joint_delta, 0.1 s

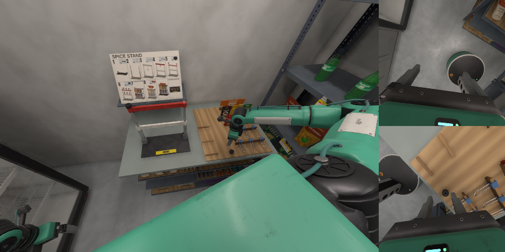R joints 50 80 -81 114 71 -66 -7, 419 -452 1007, -1 0 -100, 70 -72 -1, 47. L joints 62 86 -103 123 63 -58 46, 343 438 988, 0 0 -100, 0 -100 0, 110. Torso joints 865. Base. Head -26 49. Camera 124 -34 1653, 59 -29 -75, -43 -90 0

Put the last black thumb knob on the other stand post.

R460512477466483568393500 L500500500500500500500500 E501500
